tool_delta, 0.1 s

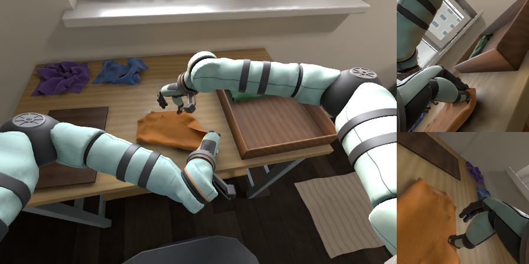R -67 442 375, -3 100 1, -89 -3 45, 41, tips 13 13 104, 18 66 105, 3 66 105. L 62 454 248, 11 91 41, -23 43 -88, 0, tips 13 -35 105, 20 -42 105, 4 -38 105. Base. Camera 491, 4 84 54, 100 -5 0

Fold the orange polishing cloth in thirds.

R497491499500499515504t500497500i500503500m500503500 L500500500508500500501t501485494i497509496m500504498 B500500500
